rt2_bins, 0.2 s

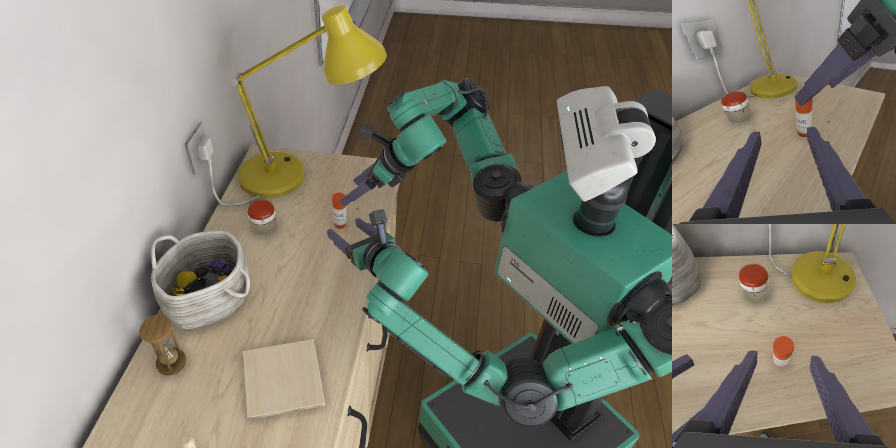R 288 -406 917, 35 -54 -77, -84 -55 0, 62. L 353 -331 897, -8 -94 -34, -100 8 0, 54. Camera 769 367 1717, -35 -62 -70, -85 53 -4

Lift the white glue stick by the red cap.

0 134 119 117 128 128 128 57 128 128 128 128 128 128 83
